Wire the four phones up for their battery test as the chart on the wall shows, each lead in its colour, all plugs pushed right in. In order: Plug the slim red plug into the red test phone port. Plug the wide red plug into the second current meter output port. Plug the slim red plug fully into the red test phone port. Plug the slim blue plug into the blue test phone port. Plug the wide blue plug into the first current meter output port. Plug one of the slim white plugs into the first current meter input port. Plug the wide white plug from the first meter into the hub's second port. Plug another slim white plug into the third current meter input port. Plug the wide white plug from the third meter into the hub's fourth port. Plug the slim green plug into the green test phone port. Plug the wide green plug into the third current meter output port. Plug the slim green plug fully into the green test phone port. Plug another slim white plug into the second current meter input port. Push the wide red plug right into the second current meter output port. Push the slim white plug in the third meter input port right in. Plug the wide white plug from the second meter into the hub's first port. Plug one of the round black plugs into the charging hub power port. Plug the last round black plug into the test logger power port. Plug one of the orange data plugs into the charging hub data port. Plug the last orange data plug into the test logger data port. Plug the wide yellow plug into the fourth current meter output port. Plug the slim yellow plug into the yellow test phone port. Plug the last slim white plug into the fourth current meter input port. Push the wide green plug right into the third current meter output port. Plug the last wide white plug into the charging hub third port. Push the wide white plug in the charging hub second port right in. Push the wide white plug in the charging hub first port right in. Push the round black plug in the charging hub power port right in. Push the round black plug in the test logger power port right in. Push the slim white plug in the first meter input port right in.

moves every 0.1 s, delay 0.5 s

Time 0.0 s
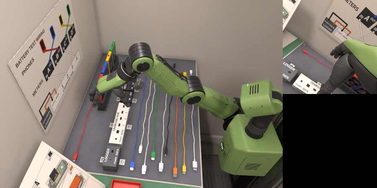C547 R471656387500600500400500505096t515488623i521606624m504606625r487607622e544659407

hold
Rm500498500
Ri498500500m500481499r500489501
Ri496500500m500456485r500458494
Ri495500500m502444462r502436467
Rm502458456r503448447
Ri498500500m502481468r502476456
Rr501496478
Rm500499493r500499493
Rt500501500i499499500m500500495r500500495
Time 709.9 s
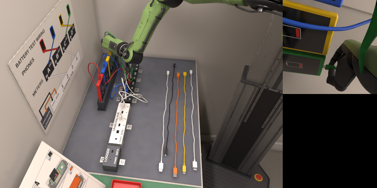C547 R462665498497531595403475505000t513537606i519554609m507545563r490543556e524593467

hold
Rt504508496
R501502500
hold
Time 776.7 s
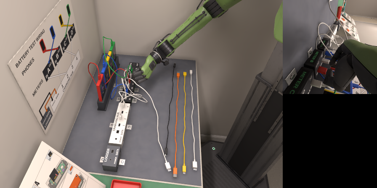C547 R486693460412548501497496400004t517533607i518560608m507544573r490541566e578618494

R493501500500502501500
R494501500500502501500
R496501500
hold
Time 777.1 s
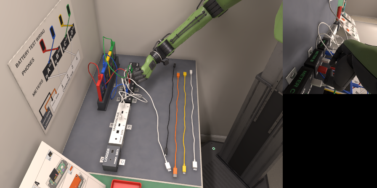C547 R485693460412547501497496400003t517534606i518560608m507544574r490541566e578618494

hold
hold
Rt500504500i500495500
hold
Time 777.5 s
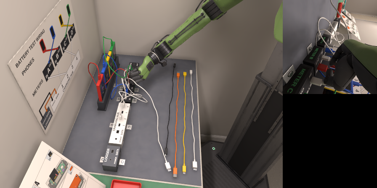C547 R482693460411546503495496400003t517534606i518560608m507544574r490541566e576619492

Ri501495500
Ri501495500
Rt500502500i500495500
Ri500495500
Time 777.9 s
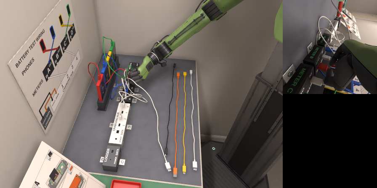C547 R482693460411546504494496400003t517534606i518560608m507544574r490541566e576620491

Rt500499499i500498499
Rt501504496i501495496m500500498r500500498
Rt502509493i502492493m500500497r500500497
Rt502510494i502491494m500500497
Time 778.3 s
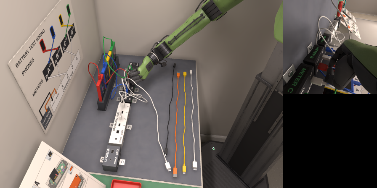C547 R482693460411546504494496400000t517538607i519554608m507544574r490541566e576620491

Rt501512494i502490494m500500497r500500497
Rm500500497r500500497
Rm500500497
Rm500500497r500501497
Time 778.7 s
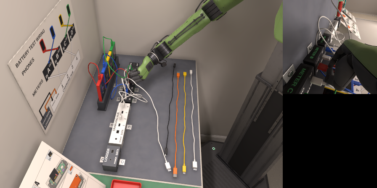C547 R482693460411546504494496400000t517537606i519552608m507544573r490541565e576620491

hold
Ri502489493m500500497r500501497
hold
R501501500m500500497r500501498
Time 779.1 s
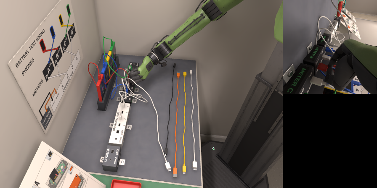C547 R482693460411546504494496400000t517537606i519553608m507544570r490541561e576620491

R501502500
R502503501
R502503502t502511493m500501498r500501499
R502504503
R502505503
R501506503500501500500
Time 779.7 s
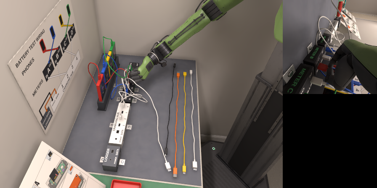C547 R482693460411546504494496400000t517537607i519553608m507544565r490542557e576620491

R501506504
R500505503t502510495i502491495
R500502501
hold
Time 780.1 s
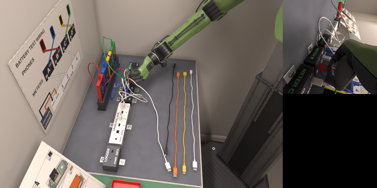C547 R482693460411545503494496400000t517537607i519553608m507545563r490543556e576620491

R500501500
Rt502511494
hold
Rt501507497i501495497m500501498r500501498
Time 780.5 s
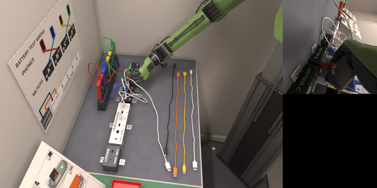C547 R483695461411545504493496400000t517539605i520550606m507545562r490543556e577621490

R500500500t501505497i501497497m500501499r500501499
R502500499t501500499i500502499m500499503r500498503
R502498498500499499500t501495500i499509501m500497507r500498507
R501494496500498499500t500492501i498511501m499499509r500497509
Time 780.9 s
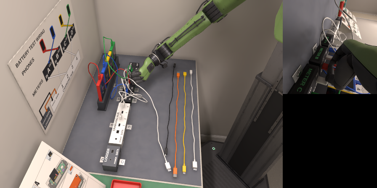C547 R483696461411545505493496400000t517539606i520549607m507545562r490543556e577621490

R500492495t500494501m499500506r500500506
R499493496m499500506r500499505
R497496498m500499504
R495498499500501500500
R495500500m500501502
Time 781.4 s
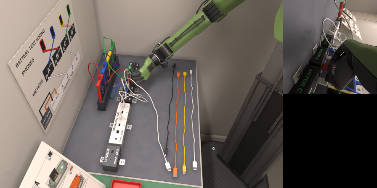C547 R484696461411546504493496400000t517539605i519553607m507544564r490542558e577621490

R497501500500501501500m500501501
R498501500
Rt500501500i500499500
Ri500498500
